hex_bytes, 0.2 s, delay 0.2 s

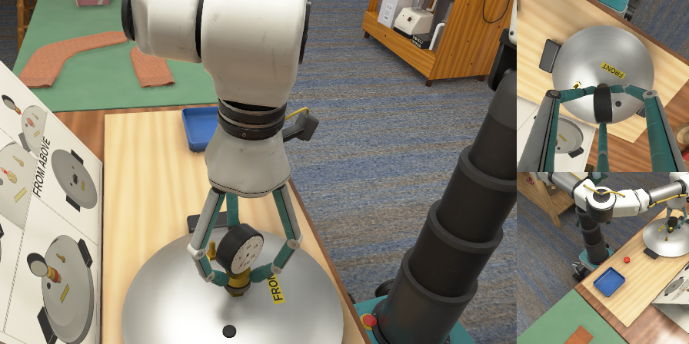R 10 416 340, 0 100 0, 21 0 -98, 27, tips 0 -20 200, 19 10 200, -17 10 200. Camera 1380, 5 62 78, 100 -8 0

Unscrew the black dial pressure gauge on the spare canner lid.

7FF7FD806800800800F468008277F17CD7DC7E28367EA7E1
